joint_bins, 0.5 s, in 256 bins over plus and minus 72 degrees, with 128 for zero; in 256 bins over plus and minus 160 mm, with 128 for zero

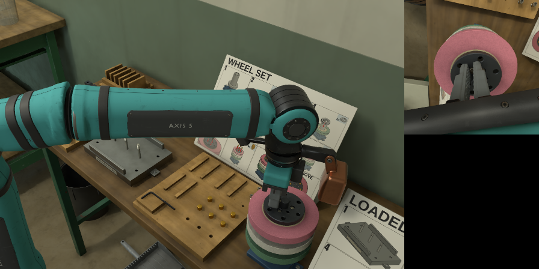R joints 58 -1 96 0 85 25, 371 -496 1010, 0 0 -100, 99 11 0, 8. Base. Camera -211 -608 1644, 70 34 -62, 44 -90 0

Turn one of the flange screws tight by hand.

128 128 128 128 128 128 53 128 128 128
